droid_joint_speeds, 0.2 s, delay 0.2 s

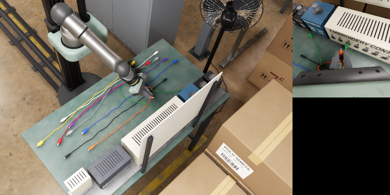R joints 40 38 47 101 -8 15 -30, 685 25 1038, 59 34 -74, 49 -87 -1, 11. Torso joints 542. Camera 1180 -584 2336, -33 39 -86, 68 73 7

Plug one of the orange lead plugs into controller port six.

[-0.68, 0.03, -1.08, -0.10, 0.17, -0.36, 0.61, 1.00, 0.000]
